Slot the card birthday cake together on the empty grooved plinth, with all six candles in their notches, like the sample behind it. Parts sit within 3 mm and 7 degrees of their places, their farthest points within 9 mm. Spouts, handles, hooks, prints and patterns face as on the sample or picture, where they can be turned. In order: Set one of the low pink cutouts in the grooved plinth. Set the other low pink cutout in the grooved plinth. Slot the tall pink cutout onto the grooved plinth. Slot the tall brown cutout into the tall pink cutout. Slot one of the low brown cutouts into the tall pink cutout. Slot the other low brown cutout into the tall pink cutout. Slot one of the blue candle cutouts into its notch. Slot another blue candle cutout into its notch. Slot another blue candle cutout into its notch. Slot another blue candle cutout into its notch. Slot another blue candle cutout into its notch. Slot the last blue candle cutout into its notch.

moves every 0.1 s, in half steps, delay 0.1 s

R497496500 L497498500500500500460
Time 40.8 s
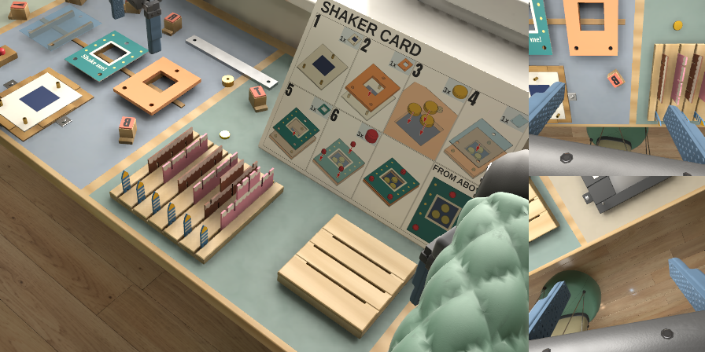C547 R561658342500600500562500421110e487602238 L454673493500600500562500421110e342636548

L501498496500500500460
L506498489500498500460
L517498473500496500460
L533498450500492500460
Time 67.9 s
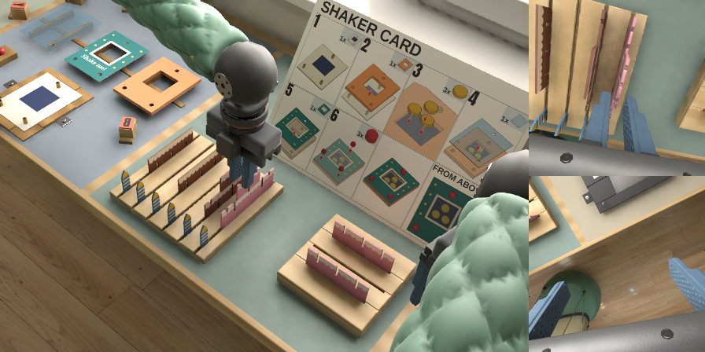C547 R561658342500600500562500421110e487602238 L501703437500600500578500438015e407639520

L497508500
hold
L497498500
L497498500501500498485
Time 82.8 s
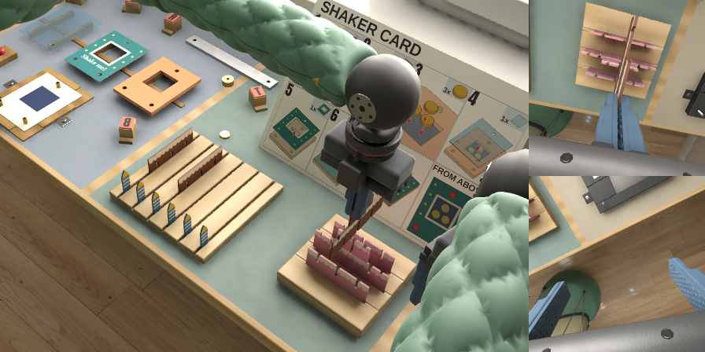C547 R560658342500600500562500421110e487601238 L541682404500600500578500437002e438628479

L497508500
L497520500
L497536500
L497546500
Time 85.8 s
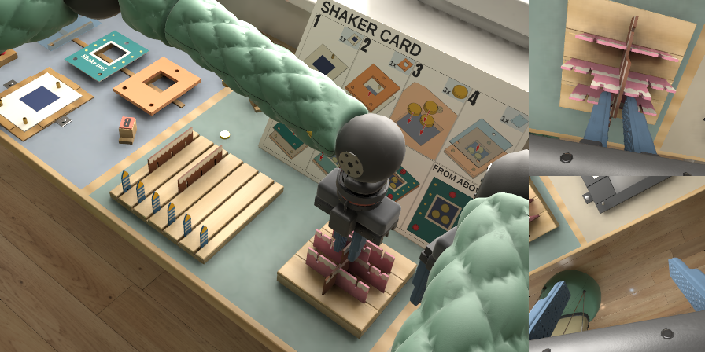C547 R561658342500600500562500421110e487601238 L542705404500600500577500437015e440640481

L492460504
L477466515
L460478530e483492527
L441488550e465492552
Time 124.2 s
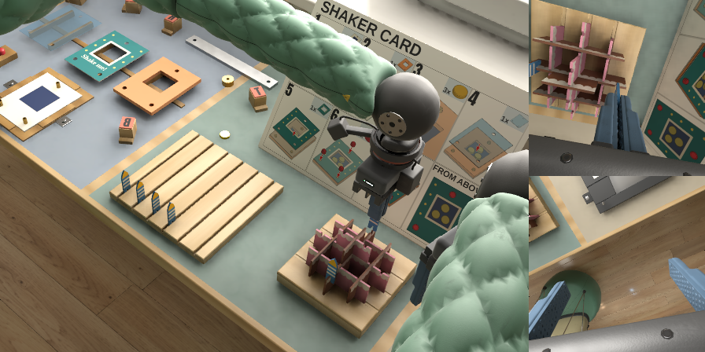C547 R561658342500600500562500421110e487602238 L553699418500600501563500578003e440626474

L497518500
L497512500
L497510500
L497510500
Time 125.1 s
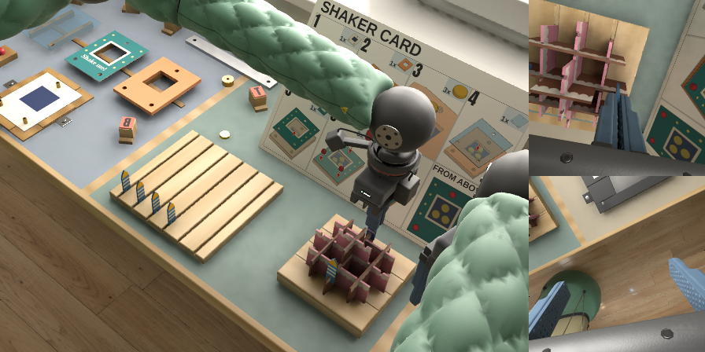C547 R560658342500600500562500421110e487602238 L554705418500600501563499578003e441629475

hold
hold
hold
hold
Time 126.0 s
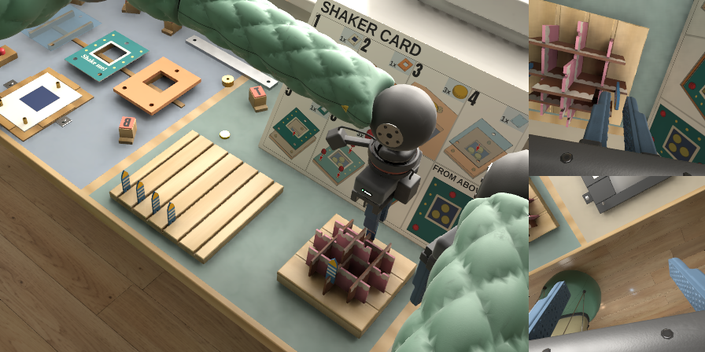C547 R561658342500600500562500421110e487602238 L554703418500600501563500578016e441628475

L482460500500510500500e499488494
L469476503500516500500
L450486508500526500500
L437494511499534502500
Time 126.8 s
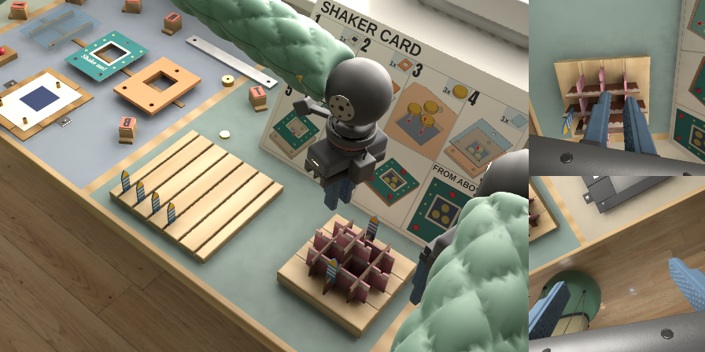C547 R560658342500600500562500421110e487601238 L538696421500600500583500555016e430621489

L430496510499538502500
L429496511500538500500
L430498510500538500500e471502536
L430498510499536502500
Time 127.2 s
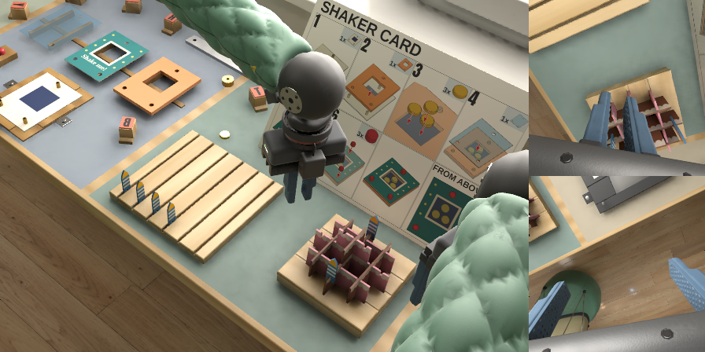C547 R561658342500600500562500421110e487602238 L521696423500600500597499526016e422620500

L428496509499536502500
L430496510500536500500
L433496510500536500500
L430498510500538503500
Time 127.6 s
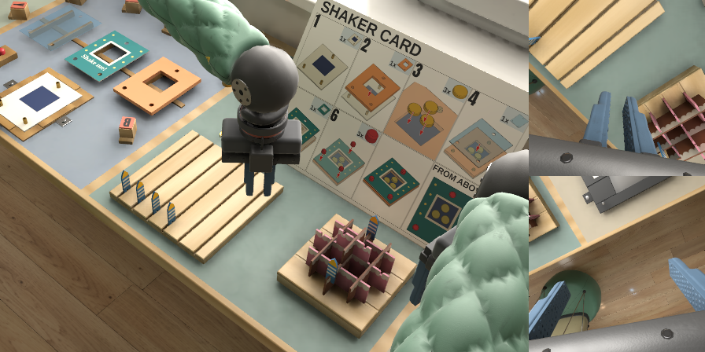C547 R560658342500600500562500421110e487602238 L506696425501600500600499498016e413619509

L430498510500538503500
L428500509500538500500
L428510509500538500500e468512530
L433520510499536502500
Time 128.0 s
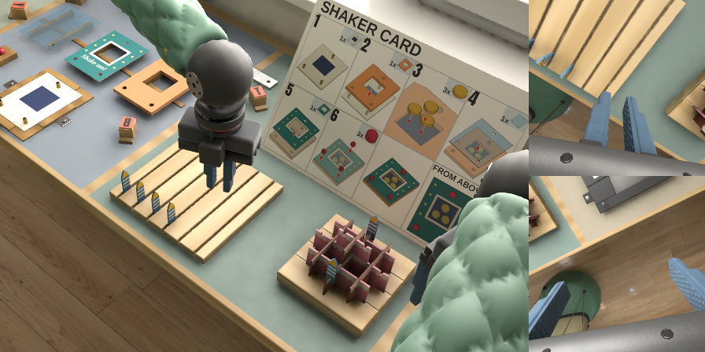C547 R561658342500600500562500421110e487602238 L493696427500600500596500472016e404621517

L436530509499534502500
L441534509500530500500
L454530506500524500500
L466524503502518501500
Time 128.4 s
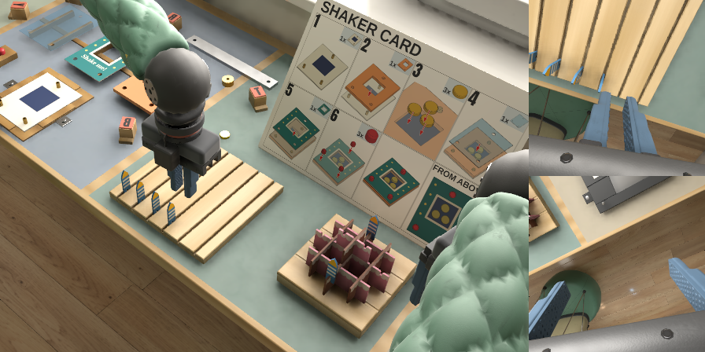C547 R560658342500600500562500421110e487602238 L479702429500600500585500447016e396625524

L480514502502510501500
L492504501
L494500501
hold
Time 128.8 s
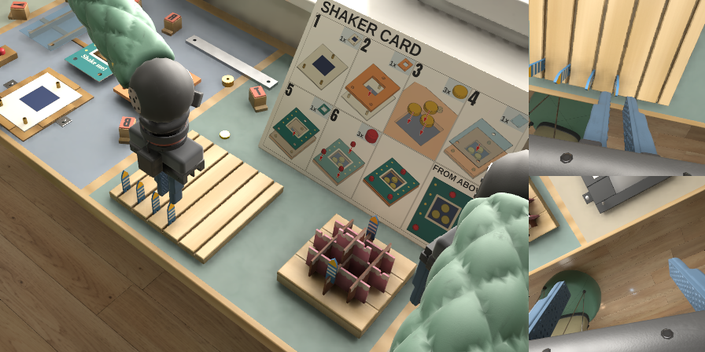C547 R561658342500600500562500421110e487602238 L473706430500600501579501438016e395627526

hold
hold
hold
L497504500500502500500
L497510500
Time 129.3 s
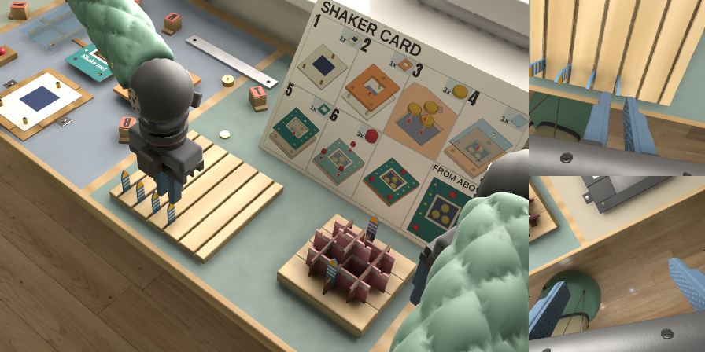C547 R561658342500600500562500421110e487602238 L473707430500600500579501438016e395627526

L498522499
L500528500498500499500e511520499
L499526502e508516499
L497520500
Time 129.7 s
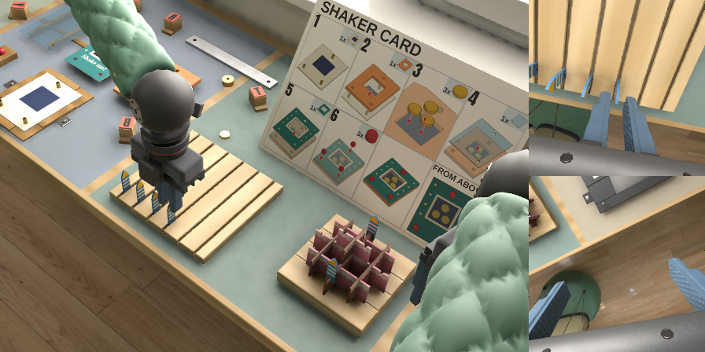C547 R561658342500600500562500421110e487602238 L473712430500600500578500438016e396630526

L496512499
L497504500
hold
L497498500500500500484
hold
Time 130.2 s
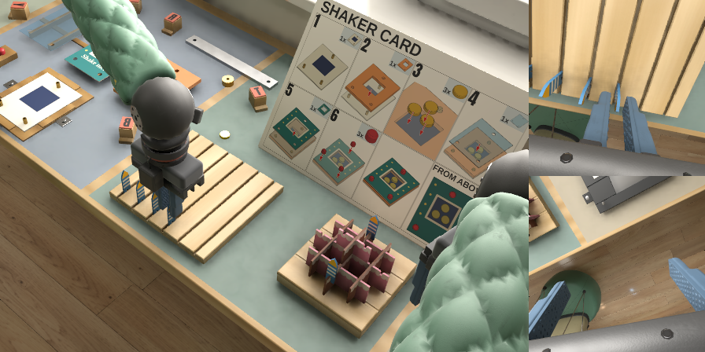C547 R561658342500600500562500421110e487602238 L473715430500600500578500438016e396631526

hold
hold
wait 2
L498492499
L498482499
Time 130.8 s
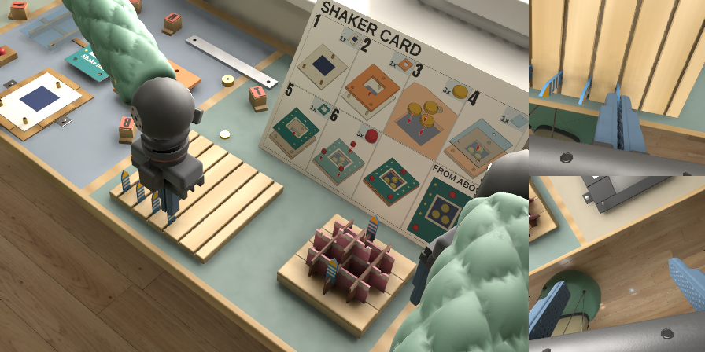C547 R561658342500600500562500421110e487602238 L473715430500600500578500438003e396631526

L497462500
L497442500
L499426502
L503422500e496466492
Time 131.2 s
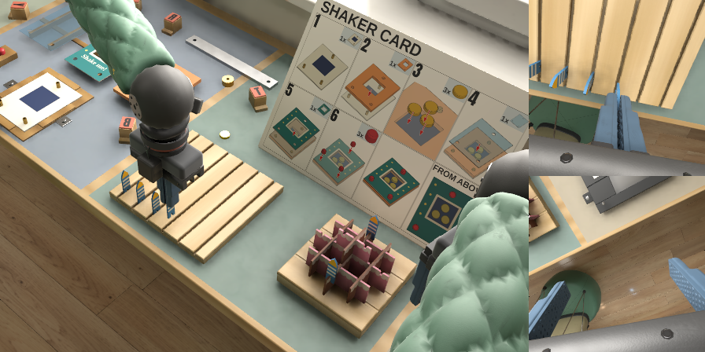C547 R561658342500600500562500421110e487602238 L473708430500600500578500438003e395628526

L517422495e505462484
L536426491
L560446487
L582462482
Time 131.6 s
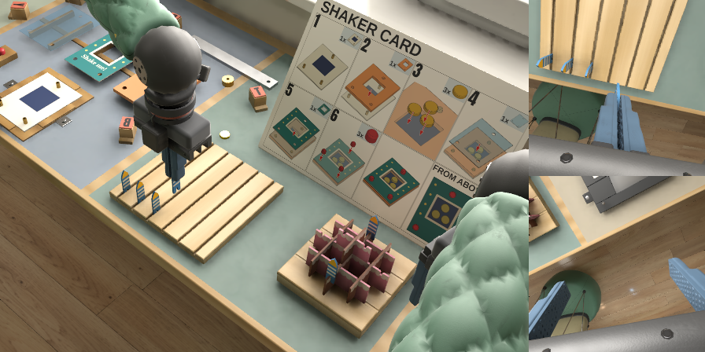C547 R560658342500600500562500421110e487602238 L477691429500600500578500438003e395619523

L595480479
L595492479e571512447
L592498479500502497500e568512445
L595498479
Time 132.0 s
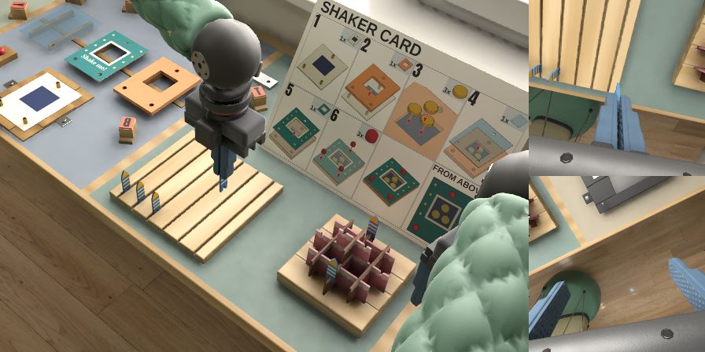C547 R561659342500600500562500421110e487602238 L497687425499600500578501438003e408619513

L595498479
L595498479
L588498481
L576498482
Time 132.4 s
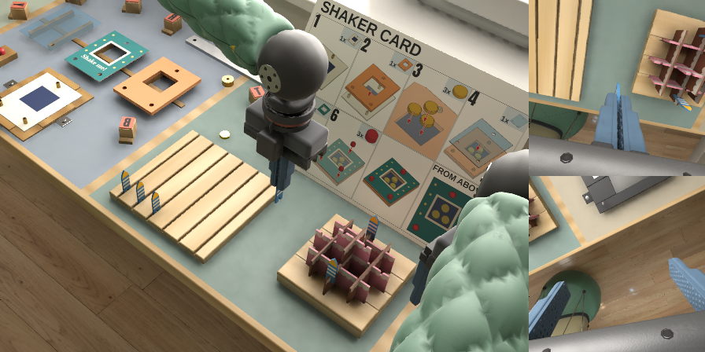C547 R561658342500600500562500421110e487602238 L518686420499600500578500437003e421622501

L557496487
L540496492
L521496496
L508498499501500498500
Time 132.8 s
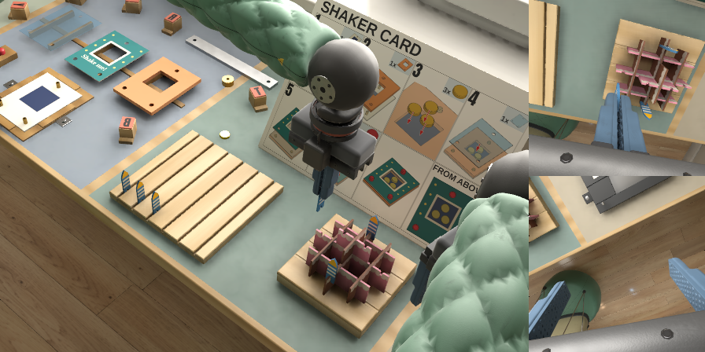C547 R561658342500600500562500421110e487602238 L532686417499600500578500437003e429624492

hold
L498498499
hold
hold
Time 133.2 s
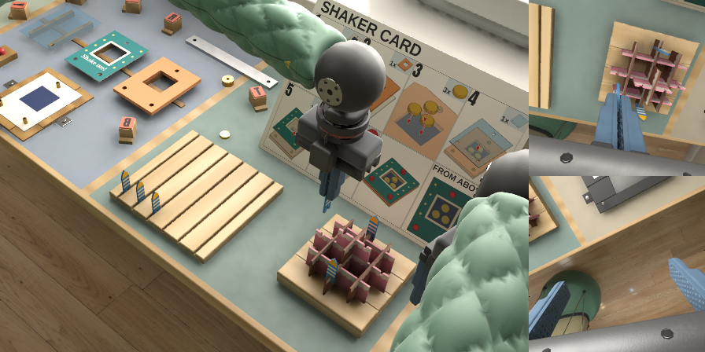C547 R560658342500600500562500421110e487602238 L534687416500600500577500437003e430624490

hold
L499506502
L499518502
L499532502e515524491
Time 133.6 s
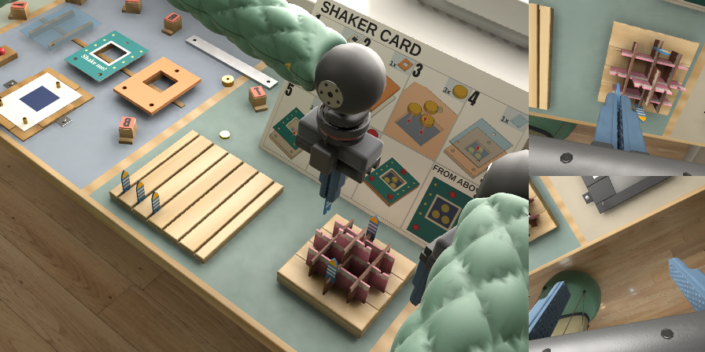C547 R560658342500600500562500421110e487602238 L534688416500600500578500437003e430625490

L497542500e514526493
L497546500e515534494
L497544500e515536494
L497534500e514528493
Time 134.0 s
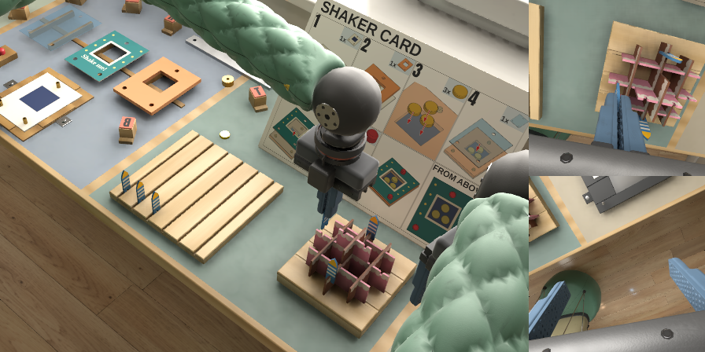C547 R561658342500600500562500421110e487602238 L534698416500600500578500437003e431629491

L496524499
L496518499
L497514500
L499510502
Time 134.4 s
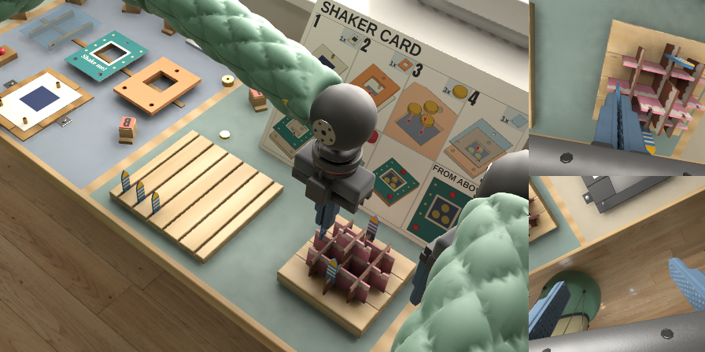C547 R560658342500600500562500421110e487601238 L534704416500600500578500437003e432632491

L497508500
L497504500
hold
hold
L497500500500500500513
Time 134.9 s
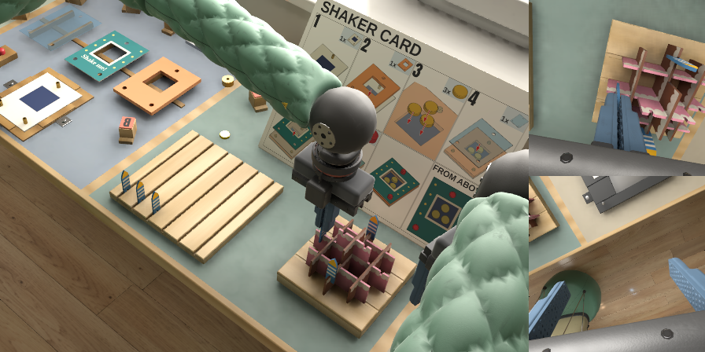C547 R560658342500600500562500421110e487601238 L534705416500600500578500437003e432633491

L497498500
hold
hold
hold
hold
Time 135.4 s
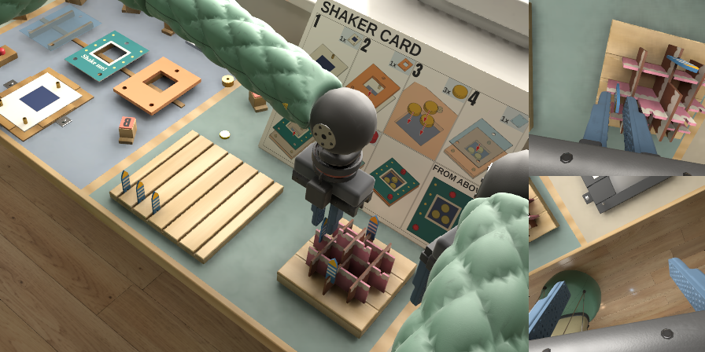C547 R561658342500600500562500421110e487601238 L534705416500600500578500437016e432633491

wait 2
L497490500
L497484500
L497470500
L494458501
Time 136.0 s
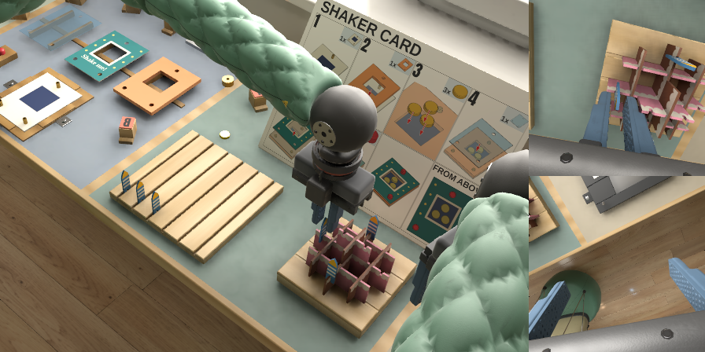C547 R561658342500600500562500421110e487601238 L534704416500600500578500437016e432632491

L483460505
L467472509
L442484517
L420492522
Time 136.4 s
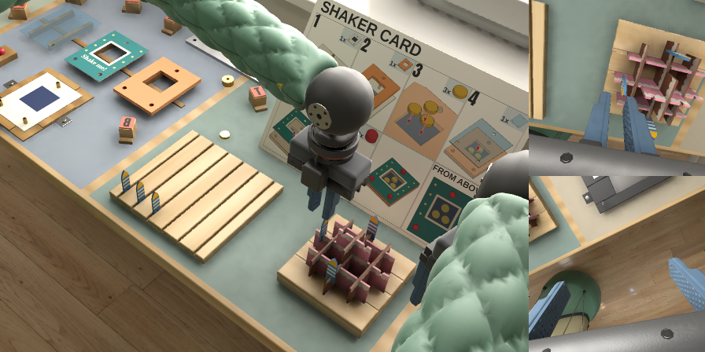C547 R561658342500600500562500421110e487601238 L532697417500600500578500437016e429628494

L406496527e451490553
L400496527
L400496527
L400498527
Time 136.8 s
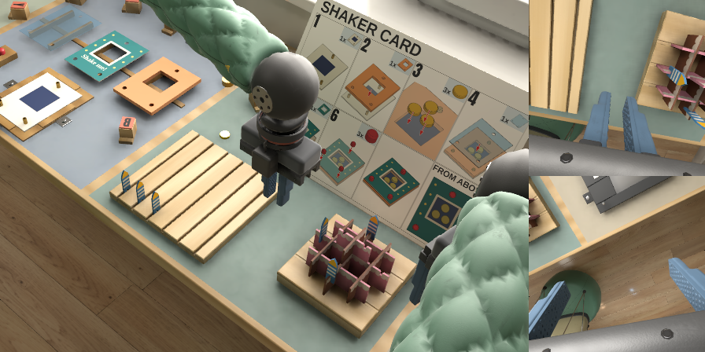C547 R560658342500600500562500421110e487602238 L512696423501600500578500437016e417625506

L402500526
L400504527e444500547
L403514527499498502500e443502544
L403524527
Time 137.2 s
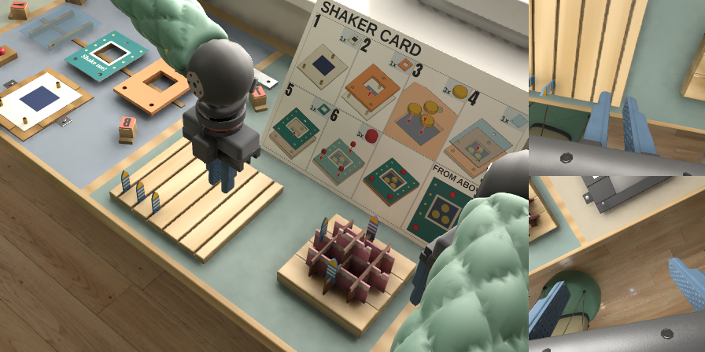C547 R561658342500600500562500421110e487602238 L491696429501600500577499437016e403623519

L410532525
L421532521
L439528515
L457520511
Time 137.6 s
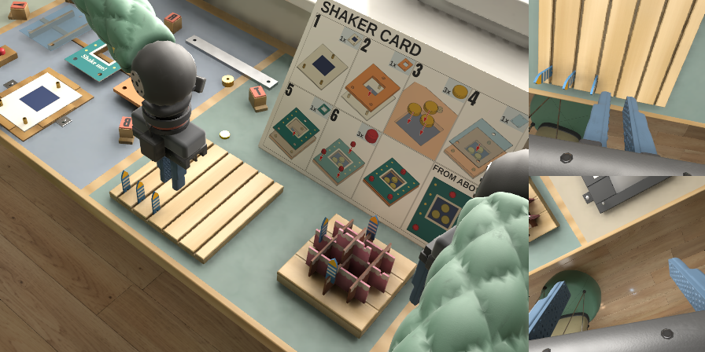C547 R560658342500600500562500421110e487602238 L472703434501600500578499437016e390626528

L474510507
L486504501
hold
hold
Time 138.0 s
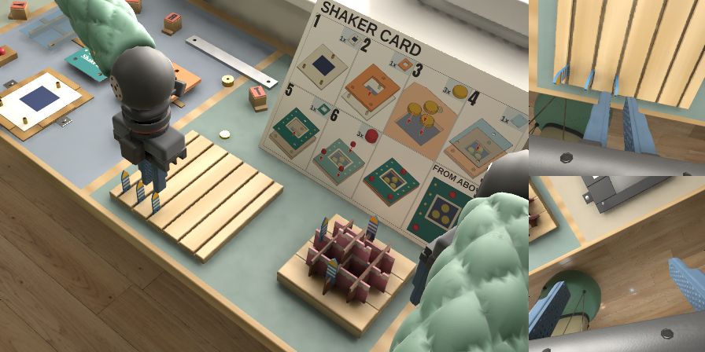C547 R561658342500600500562500421110e487602238 L466706435500600500578500437016e387627531

hold
L496502502e509504495
L496510502e507504498
L497522500
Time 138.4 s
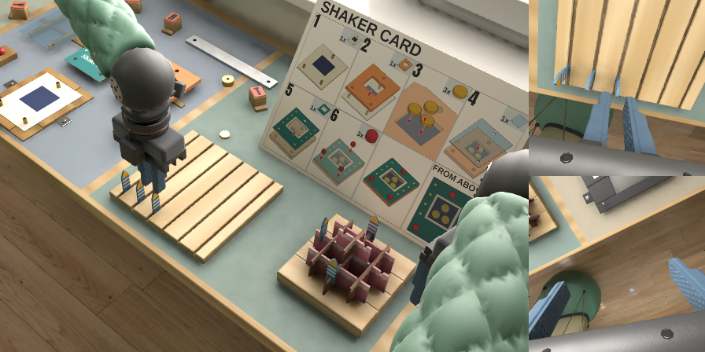C547 R561658342500600500562500421110e487602238 L466707436500600500578500438016e386627531

L497530500
L499528502
L497520500
L497512500
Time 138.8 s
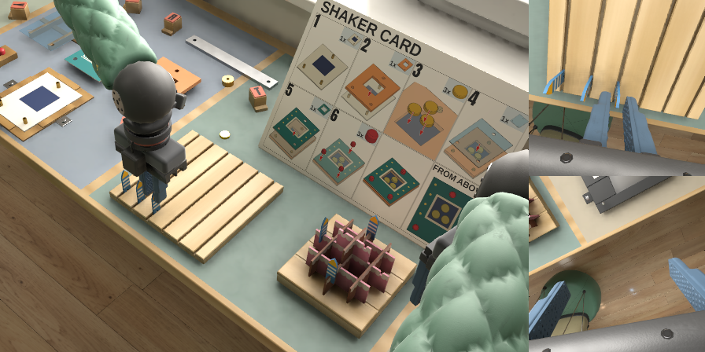C547 R561658342500600500562500421110e487602238 L466714436500600500578500438016e388630531

hold
L498498499
L498498499500500500484
hold
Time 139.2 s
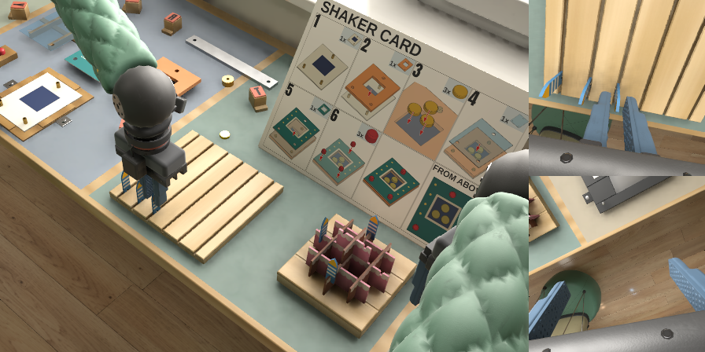C547 R560658342500600500562500421110e487602238 L466715436500600500578500437016e388631531

hold
hold
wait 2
L497490500
L497478500
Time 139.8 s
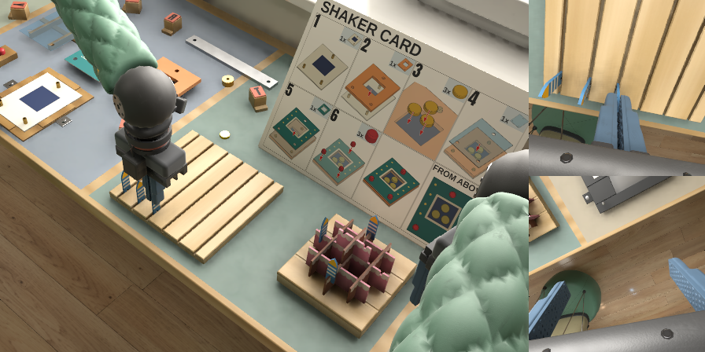C547 R561658342500600500562500421110e487602238 L466715436500600500578500437003e388631531

L497456500
L497434500e495468493
L500420500
L505416497
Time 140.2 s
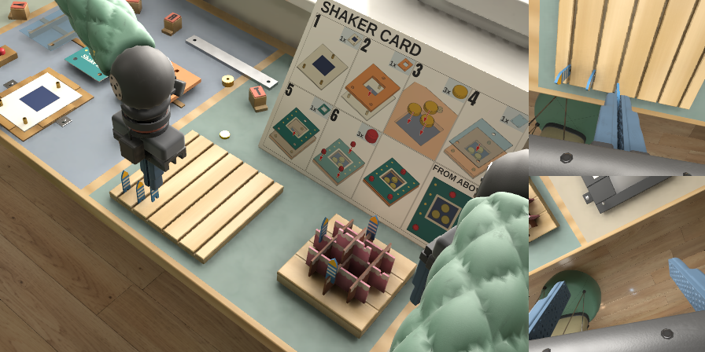C547 R561658342500600500562500421110e487602238 L466706436500600500578500438003e386626531

L529420487
L555430477e544470461
L577454470e566480451
L593474462e581496445
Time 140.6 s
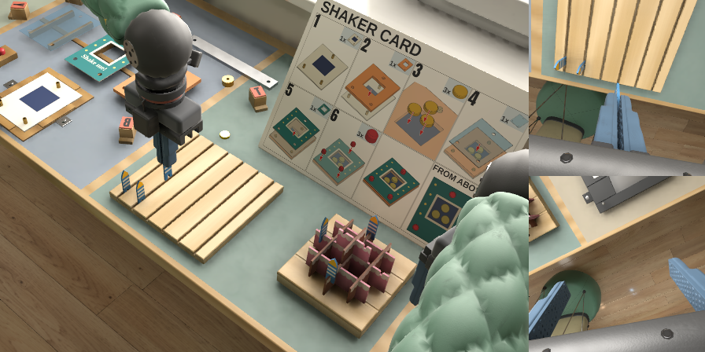C547 R560658342500600500562500421110e487602238 L475688432500600500578500437003e389618526

L597490460
L598496459
L597498460
L597498460e581514432
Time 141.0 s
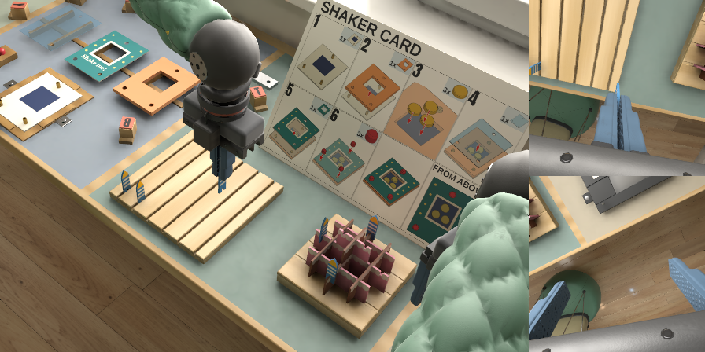C547 R561658342500600500562500421110e487602238 L497686423499600500578501438003e406618514

L598498459
L598498459
L600498460
L600498460501502498500
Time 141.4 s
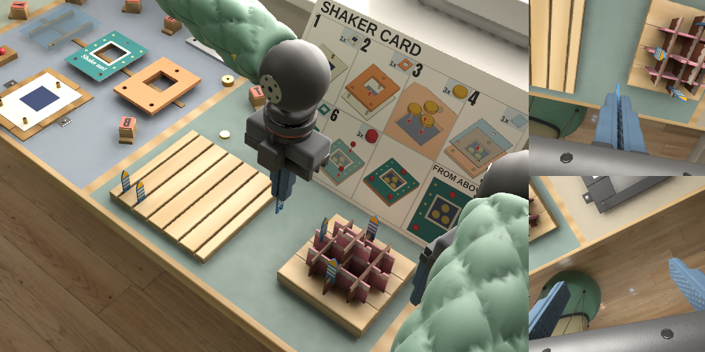C547 R561658342500600500562500421110e487601238 L516686415499600500578500438003e422620499

L598498462
L597498460e568526404
L590498463500500497500e563526404
L583498465e557530405
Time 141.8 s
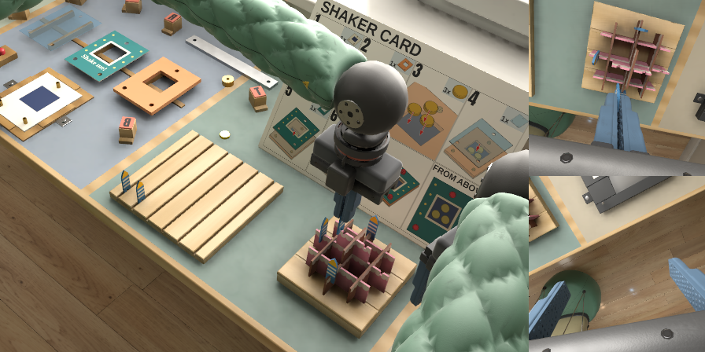C547 R561658342500600500562500421110e487601238 L541686405499600500577501437003e436624481

L567498475e547528417
L548498482
L525498492
L508498496
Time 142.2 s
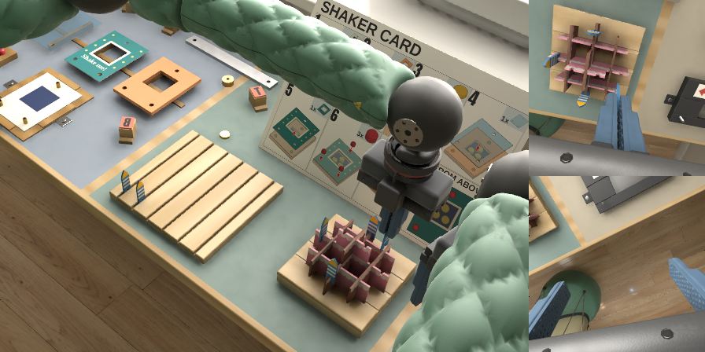C547 R561658342500600500562500421110e487601238 L554686399499600500578500437003e444627466

L502496501
hold
hold
hold
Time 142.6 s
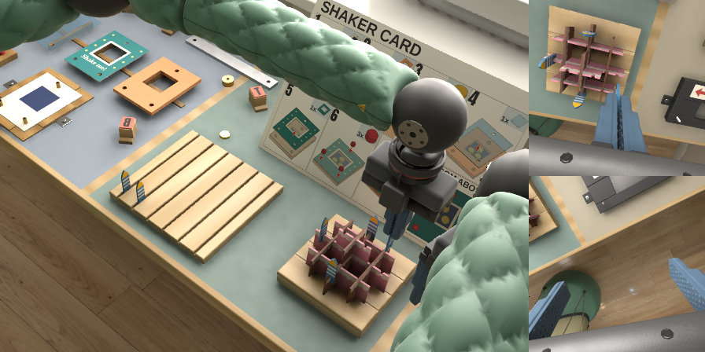C547 R560658342500600500562500421110e487601238 L555686399500600500577500437003e445628464

L497506500
L497516500
L498532499
L498542499
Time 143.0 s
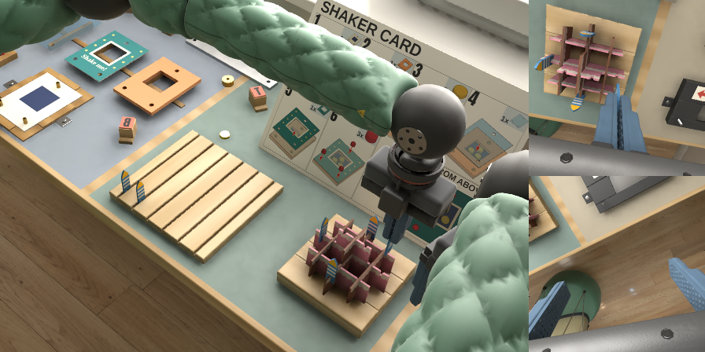C547 R561658342500600500562500421110e487601238 L555689399500600500578500437003e446629464

L496546499
L494546501
L497534500
L497524500
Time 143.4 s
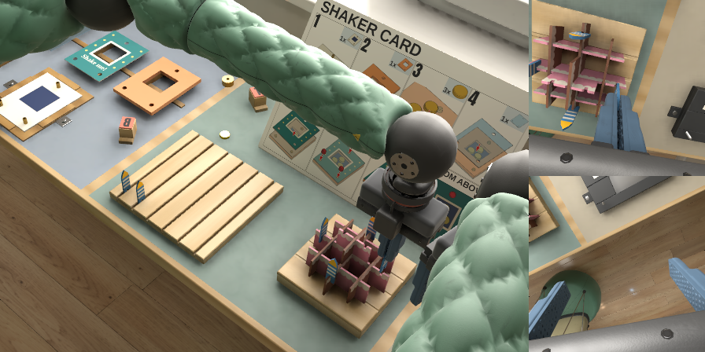C547 R561658342500600500562500421110e487601238 L555700399500600500578500437003e447634465

L496518499
L497514500
L497510500
L497508500
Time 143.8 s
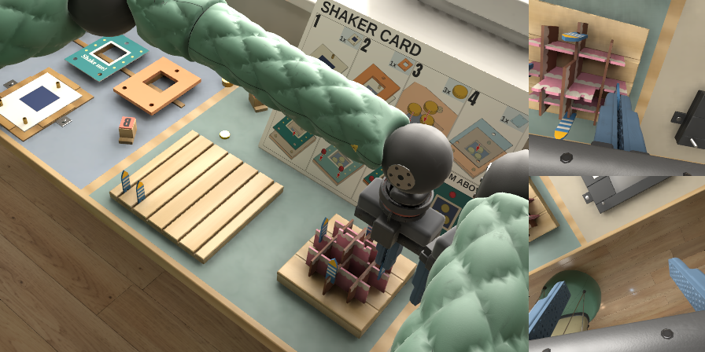C547 R560658342500600500562500421110e487601238 L555704399500600500578500437003e447637465

L497504500
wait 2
L497500500500500500513
L497498500
hold
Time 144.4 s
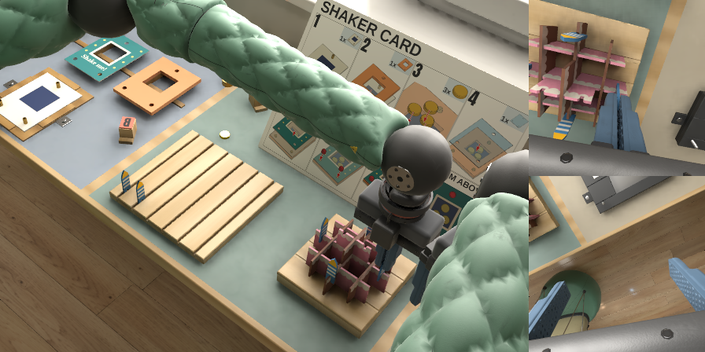C547 R561658342500600500562500421110e487601239 L555705399500600500578500437003e447637465

hold
hold
hold
hold
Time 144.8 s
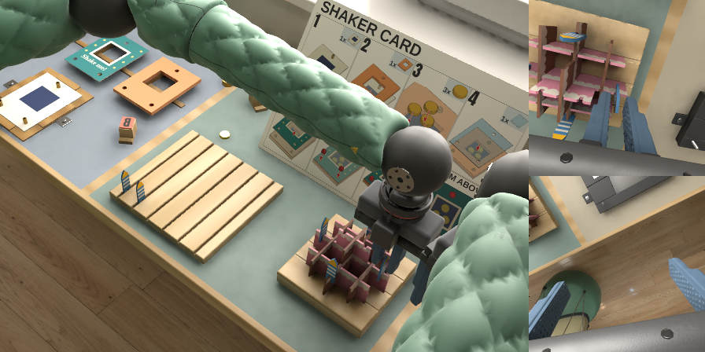C547 R561658342500600500562500421110e487601238 L555705399500600500578500437016e447637465

hold
L497490500
L497480500
L497464500
L492454504
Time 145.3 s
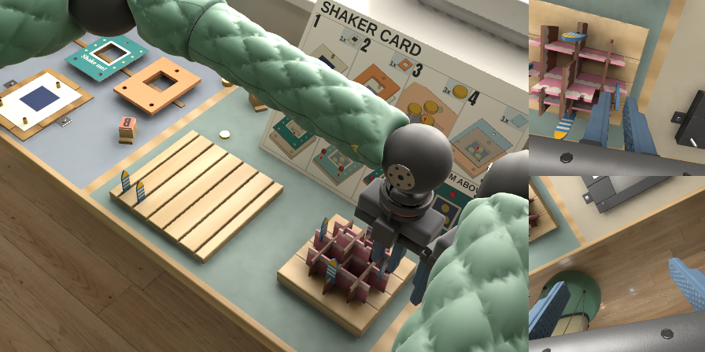C547 R561658342500600500562500421110e487601238 L555703399500600500578500437016e447636465

L474462510
L454476519
L428488531
L407492541e456482575
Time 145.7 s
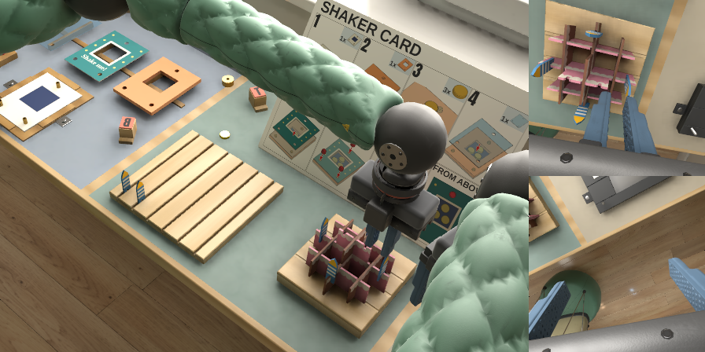C547 R561658342500600500562500421110e487601238 L551696401500600500578500437016e444632470

L399496544
L399498541
L399498541
L396498545
